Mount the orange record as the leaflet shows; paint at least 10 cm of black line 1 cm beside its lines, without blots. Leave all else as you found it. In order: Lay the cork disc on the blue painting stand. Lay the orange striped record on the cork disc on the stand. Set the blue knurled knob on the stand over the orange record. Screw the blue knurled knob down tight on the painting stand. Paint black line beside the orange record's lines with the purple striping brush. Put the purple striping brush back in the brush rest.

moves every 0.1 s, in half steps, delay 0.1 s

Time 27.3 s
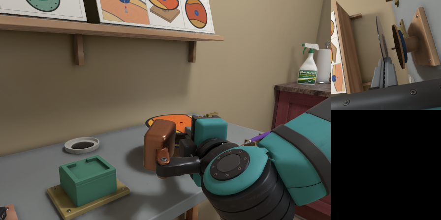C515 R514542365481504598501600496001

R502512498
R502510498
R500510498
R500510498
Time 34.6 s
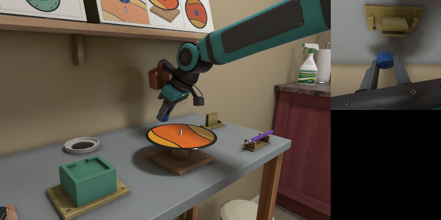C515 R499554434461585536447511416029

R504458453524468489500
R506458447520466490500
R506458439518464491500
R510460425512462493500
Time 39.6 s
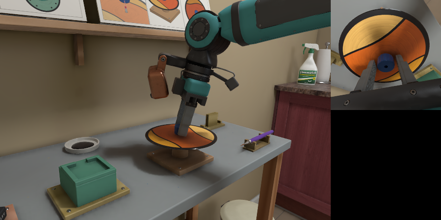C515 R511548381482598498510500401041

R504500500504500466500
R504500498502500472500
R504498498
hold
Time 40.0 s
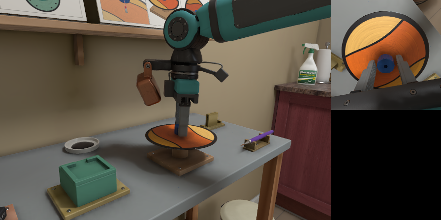C515 R511548381500600500510500401041

hold
R502498500500500500476
R502498500
hold
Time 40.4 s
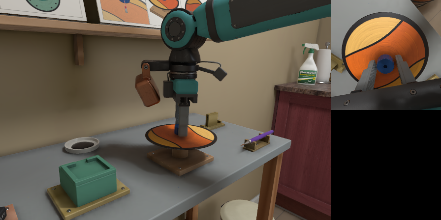C515 R511548381501600500510500401029

hold
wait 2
R502500498500516500500
R502500498500556500500
R502500498500598500500
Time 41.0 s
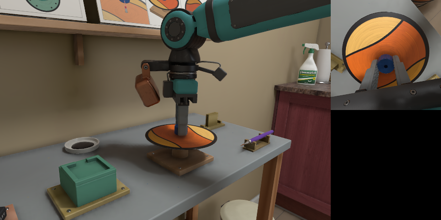C515 R511548381501600500508500400029

R502500498500622500500
R504500497502626500500
R503500497502626499500
R503500498500628500500
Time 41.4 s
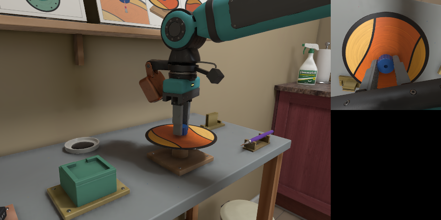C515 R511548381500600500438500422029

R503500497500628500500
R504500498501628498500
R503500497501628498500
R502500498500628498500
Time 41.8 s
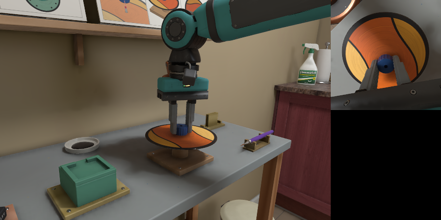C515 R511548381500600500402500480029

R502500498500628498500
R504498497500628498500
R504498498499628498500
R503498498499626498500
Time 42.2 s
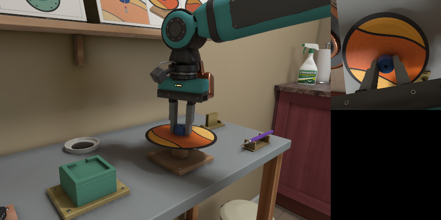C515 R511548381500600500423500564029

R503498497499626499500
R504498498498626499500
R503498497498626499500
R503498496498610500500
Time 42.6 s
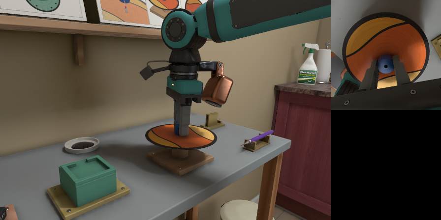C515 R511548381500600500491500600029

R504498498498570500500
R504498497
hold
hold
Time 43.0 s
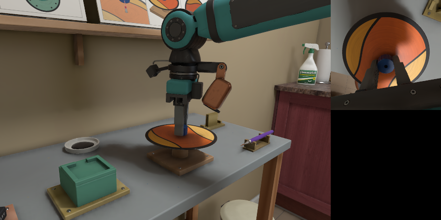C515 R511548381500600501531499595029

R502498499500500500500
hold
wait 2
R502498499500500500510
hold
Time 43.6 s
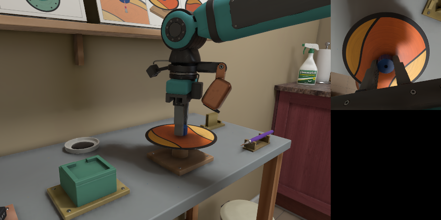C515 R511548381500600501532499595038

hold
R503498497498472501500
R503498497497430499500
R503498497499390498500
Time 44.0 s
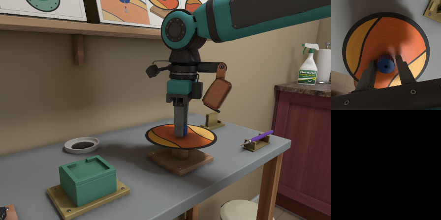C515 R511549381500600500516500599039

R502498498500372500500
R502498498500368500500
R502498499500368500500
R502498501500366500500
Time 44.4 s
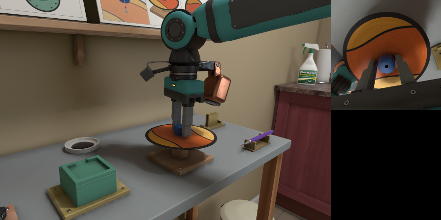C515 R511549381501600500440501580039

R501498498500366500500
R502496499500366500500
R502496499500366500500
R502496499501366502500
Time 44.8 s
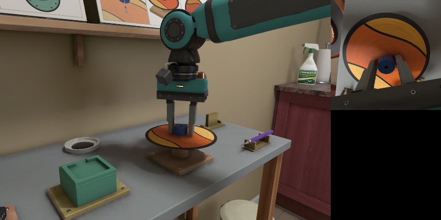C515 R511548381501600500400501509039

R502498500500368502500
R502498498500368502500
R503498499500368500500
R503498499500366500500
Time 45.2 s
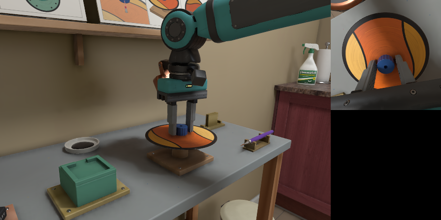C515 R511549381500600500426500433039

R503498500500366500500
R502498499500366500500
R502498499500366500500
R502498500498366500500
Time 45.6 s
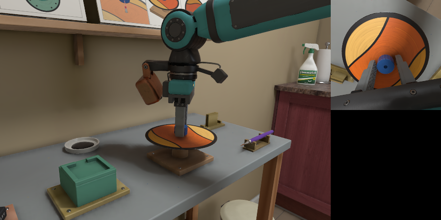C515 R511549381500600501501501400039

R502498500498366500500
R502498498498368500500
R503498499500368500500
R501496498500366500500
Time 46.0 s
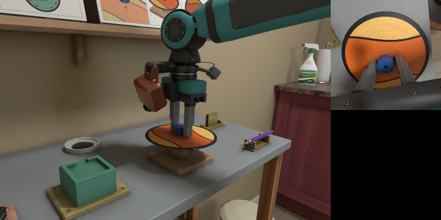C515 R511549381500600500567500426039

R501496499500366500500
R502498499500366500500
R502498499500368500500
R502498500500368500500
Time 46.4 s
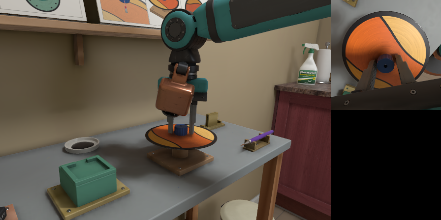C515 R511549381500600500599500510039

R502498498500366500500
R503498499500390500500
R503498499500436500500
R501498498500476500500
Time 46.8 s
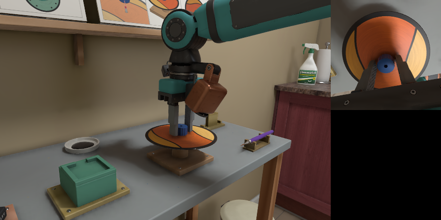C515 R511549381500600500571500571039

R501498499
R501498499500500500478
hold
hold
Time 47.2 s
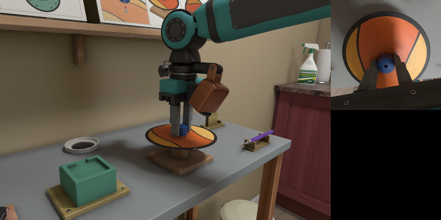C515 R511549381500600500569500572029

hold
R501496499500526500500
R501496499500570500500
R501496499500610500500
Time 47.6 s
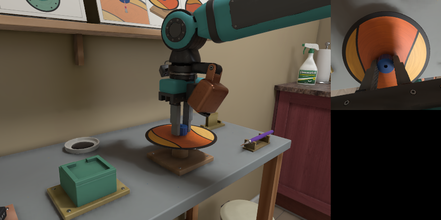C515 R511549381500600500580500560029

R501496498500628500500
R503496499500632500500
R502496499500632500500
R502496498500634500500
